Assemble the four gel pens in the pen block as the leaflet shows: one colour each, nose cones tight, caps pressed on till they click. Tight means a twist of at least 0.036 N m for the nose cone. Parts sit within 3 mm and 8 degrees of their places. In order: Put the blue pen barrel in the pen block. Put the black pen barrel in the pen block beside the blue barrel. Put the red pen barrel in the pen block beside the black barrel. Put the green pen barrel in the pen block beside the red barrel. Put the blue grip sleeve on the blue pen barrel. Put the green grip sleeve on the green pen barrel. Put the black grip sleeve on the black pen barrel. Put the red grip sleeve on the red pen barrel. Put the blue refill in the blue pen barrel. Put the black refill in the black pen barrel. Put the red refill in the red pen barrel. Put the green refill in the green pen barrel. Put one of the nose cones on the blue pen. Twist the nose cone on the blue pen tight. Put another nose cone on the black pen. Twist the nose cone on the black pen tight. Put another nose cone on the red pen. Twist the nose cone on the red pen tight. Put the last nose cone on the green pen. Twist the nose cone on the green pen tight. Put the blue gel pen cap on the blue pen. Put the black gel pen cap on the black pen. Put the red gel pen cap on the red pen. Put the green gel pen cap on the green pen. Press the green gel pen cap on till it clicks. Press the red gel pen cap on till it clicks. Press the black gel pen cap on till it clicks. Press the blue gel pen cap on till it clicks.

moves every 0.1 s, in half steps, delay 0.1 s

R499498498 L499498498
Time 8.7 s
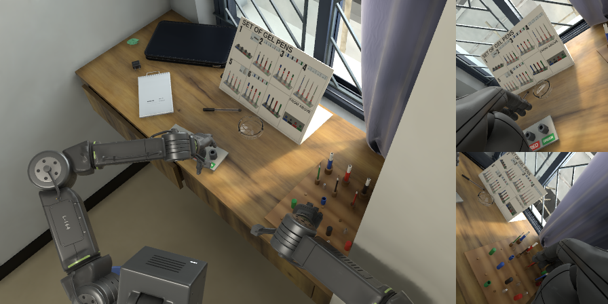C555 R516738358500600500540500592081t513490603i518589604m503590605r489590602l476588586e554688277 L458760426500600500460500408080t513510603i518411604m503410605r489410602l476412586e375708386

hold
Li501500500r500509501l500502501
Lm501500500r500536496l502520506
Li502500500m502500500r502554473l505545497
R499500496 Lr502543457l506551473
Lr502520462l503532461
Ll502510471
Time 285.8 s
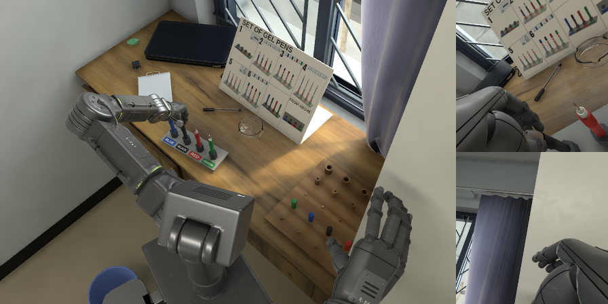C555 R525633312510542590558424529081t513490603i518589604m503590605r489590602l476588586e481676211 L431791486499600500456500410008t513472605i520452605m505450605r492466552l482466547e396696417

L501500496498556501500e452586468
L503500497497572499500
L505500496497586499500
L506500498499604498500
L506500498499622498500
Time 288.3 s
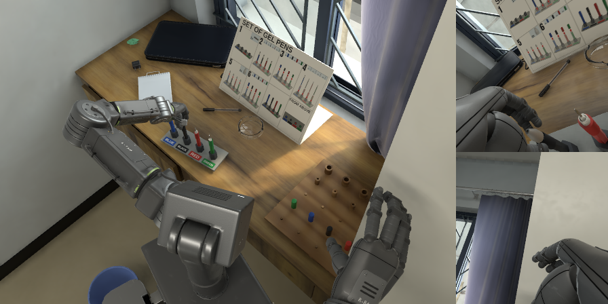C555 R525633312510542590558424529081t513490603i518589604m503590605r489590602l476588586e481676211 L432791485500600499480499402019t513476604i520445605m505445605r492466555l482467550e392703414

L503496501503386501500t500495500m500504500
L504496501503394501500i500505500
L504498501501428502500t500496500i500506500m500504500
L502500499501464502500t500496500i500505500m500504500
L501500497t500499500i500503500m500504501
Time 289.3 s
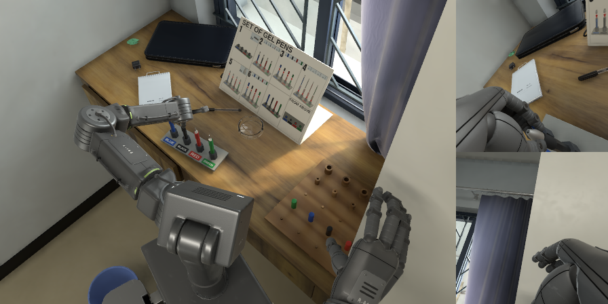C555 R525633312510542590558424529081t513490603i518589604m503590605r489590602l476588586e481676211 L432791485500600500542500409007t513471604i520452606m505451605r492466554l482467549e394709418

L499498498500562500500i499503499m500501499
L499500496498596501500l500500499
L499500496500608500500
L499498498500592500500
L500496500502568499500
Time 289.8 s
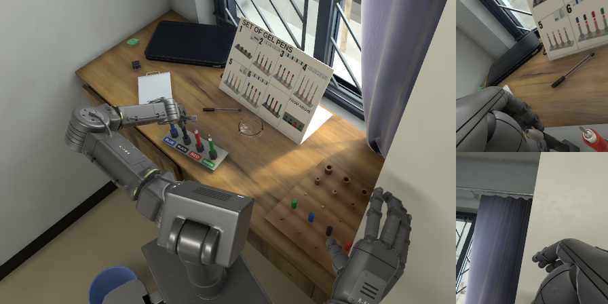C555 R525633312510542590558424529081t513490603i518589604m503590605r489590602l476588586e481676211 L432791485499600500484499401007t513471604i520452606m505451604r492466552l482466547e392703414

L502498499501550497500
L500498500499542498500e530462519
L498498501502538499500e506494504
L499496503503538501500e476534486
L498498501503548501500
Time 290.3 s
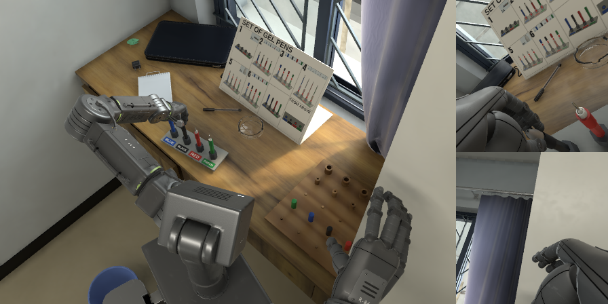C555 R526633312510542590558424529081t513490603i518589604m503590605r489590602l476588586e481676211 L431791486499600500454500411007t513471604i520452606m505451604r492466552l482466547e394699415

L501498497500564500500t499496499m500501500
L502500495497578499500
L505500496497592499500
L506500498497610499500
L504500501500626500500
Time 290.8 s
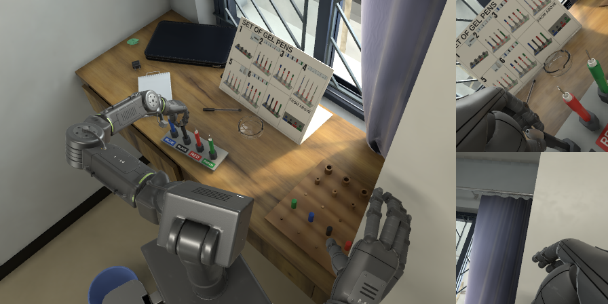C555 R525633312510542590558424529081t513490603i518589604m503590605r489590602l476588586e481676211 L431791485499600499414499449006t512471604i520452606m505451605r492466552l482466547e388720411

L504500501500636500500
L504498501502620499500t500498500i500502499
L504496499500568500500t500499500i500501500m500500501
L502496499500504500500t500501500i500499500m500499500
L499498496498444501500i500498500m500498500
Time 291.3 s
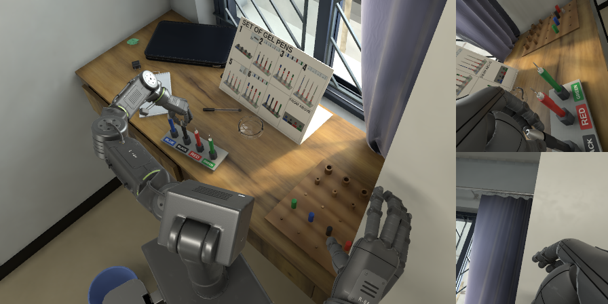C555 R525633313510542590558424529081t513490603i518589604m503590605r489590602l476588586e481676211 L432791486500600500401500514007t512472605i521452606m505451605r492466552l482466547e399725422

L498498494500406500500t500502500i500497500m500497500e438478440
L498498494500386500500t500503500i500497500m500497500
L501496496502384499500t500504500i500493500m500495500r500500501l500500501
L501496497502392499500i499495500m500497500r500500502
L502496499502402499500t501502500l500500501
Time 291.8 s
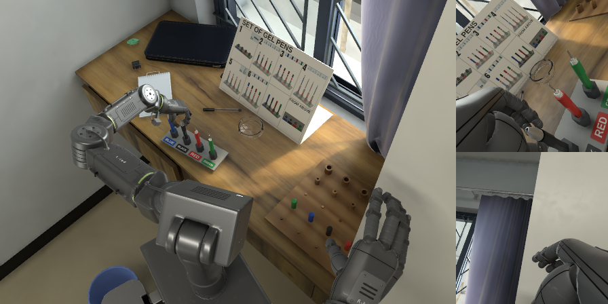C555 R525633312510542590558424529081t513490603i518589604m503590605r489590602l476588586e481675211 L431791485499600499419499442018t512476604i520445606m505445605r492466553l482466548e388717411

L504496499502418499500m500499500r500500502l500500501
L506498498502434499500l500500501e539404524
L508500497501448497500l500500501e544424527
L509500495501456496500r500500501e522468513
L507500495499458498500e496500495
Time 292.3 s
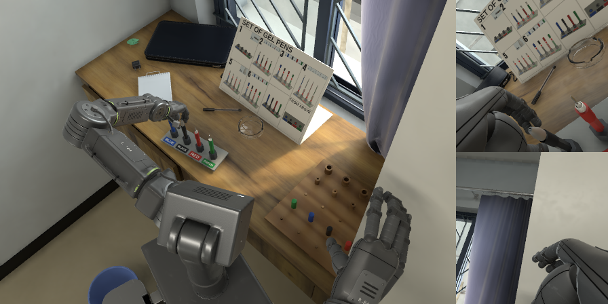C555 R525633312510542590558424529081t513490603i518589604m503590605r489590602l476588586e481676211 L431791485499600500455499411020t513477604i520444606m505444605r492466555l482467549e394699415

L503498497499454498500l500500501e480524486
L500498500502432499500
L501498502502408499500t500498500i500504499m500501500l501501501
L503496503503388501500t500495500i500507499m500504500
L503496503503384501500
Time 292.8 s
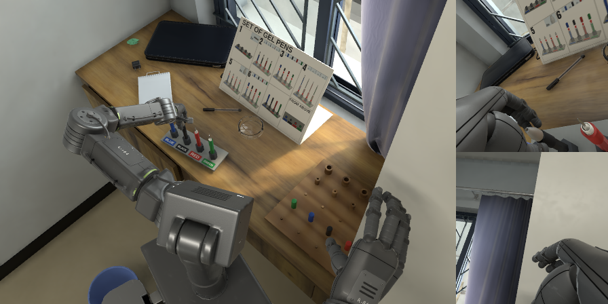C555 R525633312510542590558424529081t513490603i518589604m503590605r489590602l476588586e481676211 L432792485501600499505499400015t513475604i520448605m505446605r492466556l482467550e391707414

L503496501503412501500t500496500i500504500m500504500
Lt500496500i500504500m500504500
L501498497501482502500t500501500i500504500m500504500
Lt500501500i500499500m500504500
Li500499500m500505500
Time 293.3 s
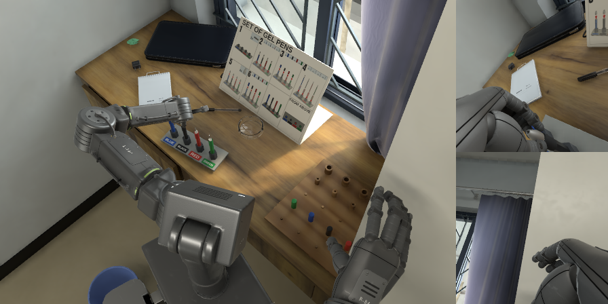C555 R525633313510542590558424529081t513490603i518589604m503590605r489590602l476588586e481676211 L432791486500600501542500409009t512473605i520452606m505451605r492466556l483467550e394710418

Lt500498500i500501500m500501500
L501500497500502500500t501494498i500504499m500500499r500500499l500500499
L501500497500522500500r500500498l500500498
L501500497500548500500t501494498m500501499
L499498498498582501500t500495499m500502499r500500498l500500498
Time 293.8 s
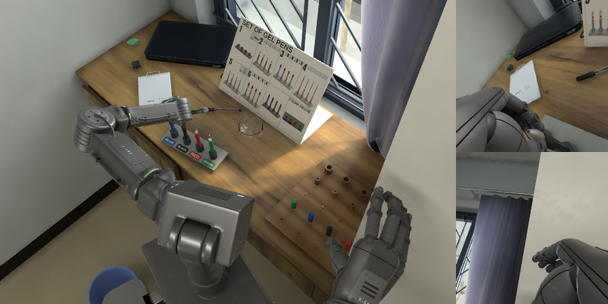C555 R525633313510542590558424529081t513490603i518589604m503590605r489590602l476588586e481676211 L432791485500600500533500405007t513472604i521452605m505452605r492466554l482467549e393710417

L499498498498608501500
L499498498500600500500r500499498l500499499
L499496498502578499500
L502498499502556499500
L502498499502546499500
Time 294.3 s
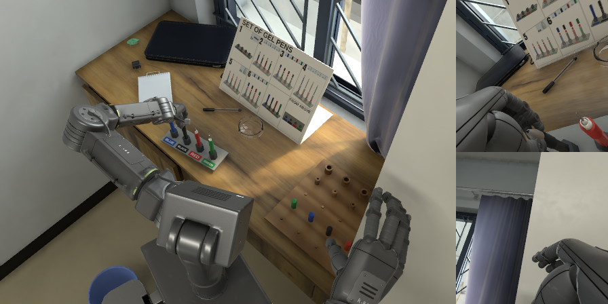C555 R525633312510542590558424529081t513490603i518589604m503590605r489590602l476588586e481676211 L432791485499600499471499404006t513471604i521452605m505452605r492465552l482466547e392702414

L499496503502542499500e517478511
L498496501502540499500e489518493
L498498501502546499500
L499500498500560500500
L503500497500574500500
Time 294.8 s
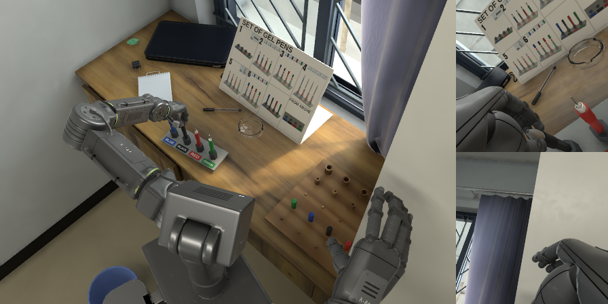C555 R525633312510542590558424529081t513490603i518589604m503590605r489590602l476588586e481676211 L431791486499600500446500416006t513471604i521452605m505452605r492465552l482466547e392702414

L505500496497586499500
L506500498497604499500
L506498498499620498500
L504498501502634499500
L504498501502630499500t500498499m500501500
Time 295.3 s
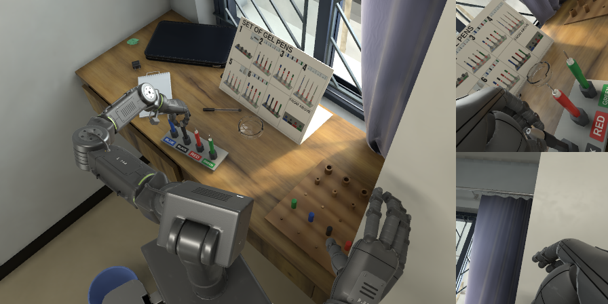C555 R525633312510542590558424529081t513490603i518589604m503590605r489590602l476588586e481676211 L431792485500600500402500479006t513471604i521452606m505453604r492465552l482466547e392725416

L504496501502584499500t500499500i500501500
L502496499500524500500t500501500i500499500m500499500
L501498496499460503500t500501500i500498500m500498500
L498498494499416503500t500502500i500498500m500497500
L498498494501390502500t500502500i500497500m500497500
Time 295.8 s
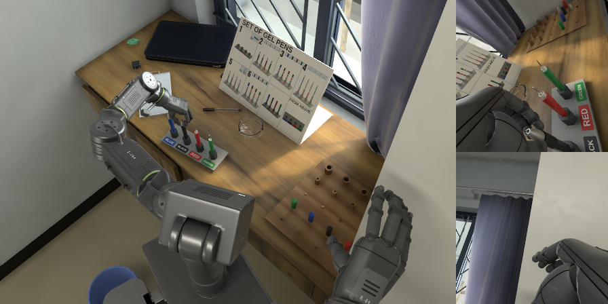C555 R525633313510542590558424529081t513490603i518589604m503590605r489590602l476588586e481676211 L432792486499600500400499493010t513473604i521450606m505451605r492465552l482466547e394725418

L499496496502382499500t500504500i500494500m500495500r500500501
L501496497504388499500m500495500r500500502l500500501
L502496499504396499500i499497500r500501502l500501502
L504496499504410499500r500500502l500501502e519386512
L506496498501428497500
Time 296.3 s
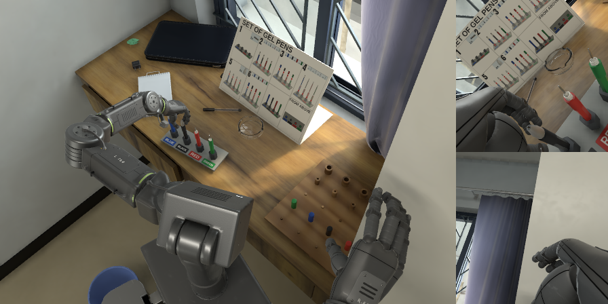C555 R525633312510542590558424529081t513490603i518589604m503590605r489590602l476588586e481676211 L431791486498600500430499429019t513477604i520444606m505445605r492466554l482467549e387716410

L509498497501442496500r500500501l500500501e546410532
L509502495499450496500e525458516
L507502495499452498500
L503500497500446500500r500500501
L500496500502422499500
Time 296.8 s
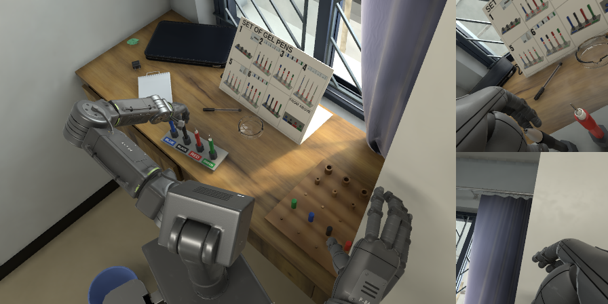C555 R525633312510542590558424529081t513490603i518589604m503590605r489590602l476588586e481676211 L432792485500600499468499405020t513477604i520444606m505445605r492466555l482467550e392702414

L501496502503400501500t500496500i500505500m500503501
L501496504504384501500t500495500i500506500m500504501
L503496503503390501500t500495500i500506500m500504500
L503498501503424501500t500495500i500506500m500506500
Lt500496500i500506500m500506500
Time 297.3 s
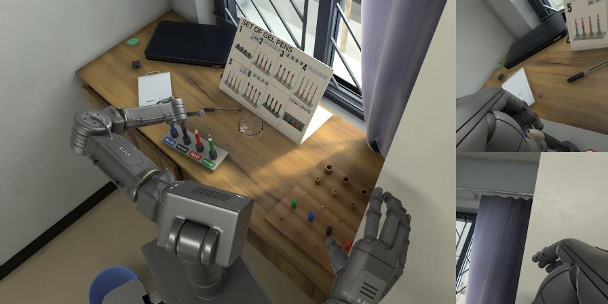C555 R525633312510542590558424529081t513490603i518589604m503590605r489590602l476588586e481676211 L432791486500600500537500407009t513472605i520451606m505450605r492466556l482467550e393711417

L501498497t500501500i500502499m500505500
Lt501496499i499503499m500501499
Lt501494498i499503499m500501499r500500498l500500499
Ll500500498
L501500497500506500500r500500497
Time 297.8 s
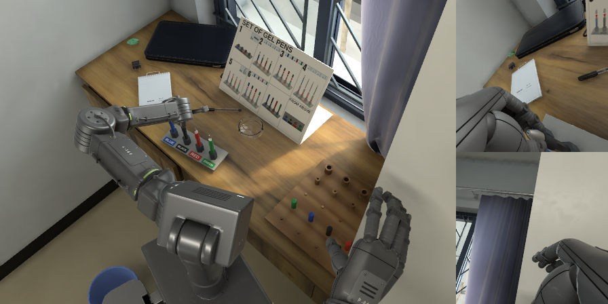C555 R525633312510542590558424529081t513490603i518589604m503590605r489590602l476588586e481676211 L432791485500600500542500409007t512472605i520452606m505452606r492466555l482467549e394711418

L501500497500528500500l501499498
L501498497500558500500e478490474
L499498498500592500500
L499500496500608500500
L497498497500596500500
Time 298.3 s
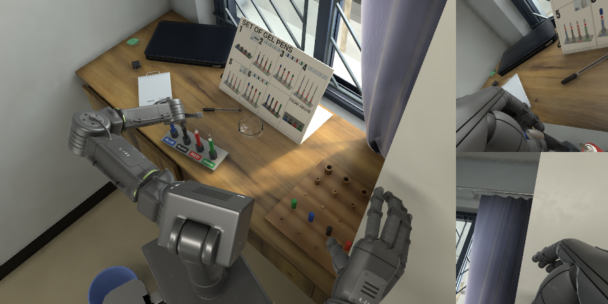C555 R525633312510542590558424529081t513490603i518589604m503590605r489590602l476588586e481676211 L432792485500600499500499400006t513471604i520452606m505452606r492466552l483466547e390708413

L499498498502574499500
L500498500502554499500
L502498499500546500500e525460516
L500498500500542500500
L499498503502544499500
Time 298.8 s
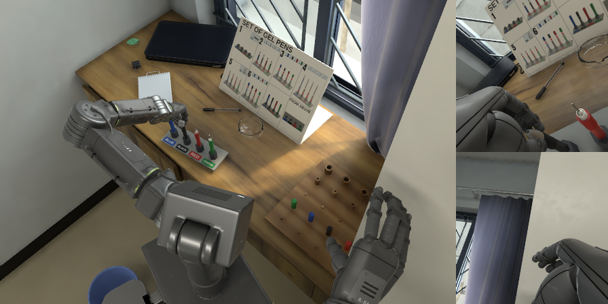C555 R525633312510542590558424529081t513490603i518589604m503590605r489590602l476588586e481676211 L432791485500600499457499410006t513471604i520452606m505452606r492466552l483466547e394699415

L497498503503554501500e464566477
L502498499500570500500
L503498497499582498500
L505498496499600498500
L506500498499618498500
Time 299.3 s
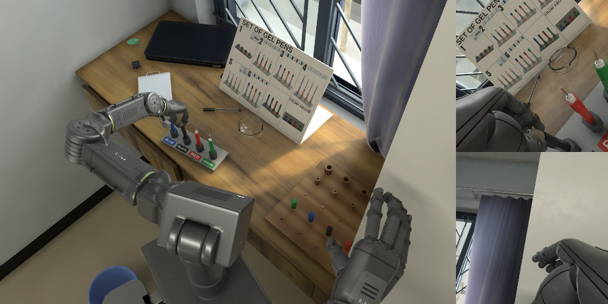C555 R525633312510542590558424529081t513490603i518589604m503590605r489590602l476588586e481676211 L431791486499600500420499440006t513471604i520452606m505452606r492466552l483466547e388717411

L504500499500632500500
L504498499500636500500t499497499r499500499e585522586
L504496501500600500500t500498500i500502500m500501500r500500499
L504496501500544500500t501500500i500499500m500499500r501500500
L501498497500478500500t500501500r500500501
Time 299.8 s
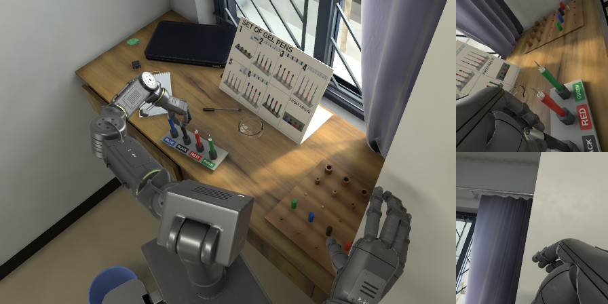C555 R525633313510542590558424529081t513490603i518589604m503590605r489590602l476588586e481675211 L432791486500600500401500514007t513472605i521452607m505452606r492466552l482466547e399723423

L498498494500426500500t500502500i500498500m500498500
L498498494500396500500t500502500i500497500m500497500
L499496496500382500500t500504500i500496500m500496500
L501496497502384499500t500504500i499493499m500494500r500500501l500500501
L502496499502392499500i499495499r500500502
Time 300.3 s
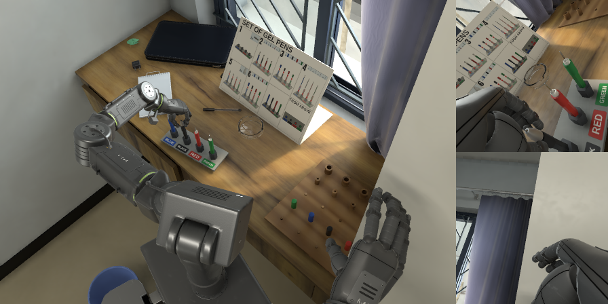C555 R525633312510542590558424529081t513490603i518589604m503590605r489590602l476588586e481676211 L431792485499600499410499457015t513475605i520448606m505448606r492466553l482466547e390720415

L504496499504406499500l500500501
L506496498504428499500r500500502l500500501e533404520
L508496497501450497500i500501500l500500501
L506498498501462497500e546436528
L503500497499468498500e541450524
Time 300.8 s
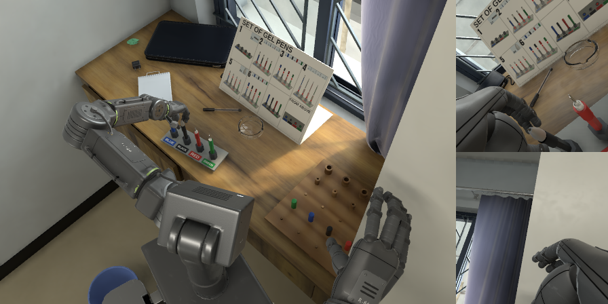C555 R525633312510542590558424529081t513490603i518589604m503590605r489590602l476588586e481676211 L431791486499600500450500414021t513477605i519444605m505444606r492466555l482466549e394699415

L504500494499470498500l500501501
L505500496499472498500
L502498499500470500500
L500498500500464500500
L501498497500440500500
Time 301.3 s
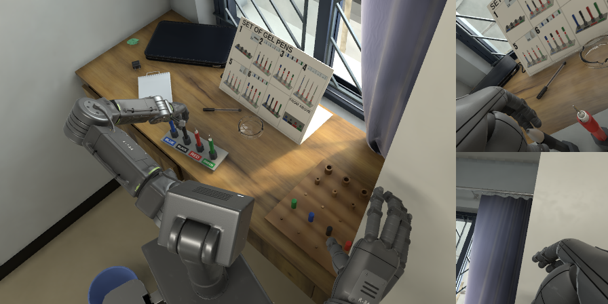C555 R525633312510542590558424529081t513490603i518589604m503590605r489590602l476588586e481676211 L432791485500600500469500405020t513477605i519445605m505444606r492466555l482467550e393701415

L502498499500412500500t500496500i500503500m500504500
L504498501503390501500t500494500i500505500m500506500
L504496501503386501500i500505500m500506500
L504496499503418501500t499495500i500506500m500506500
L504498499501454502500t499495500i500506500m500506500
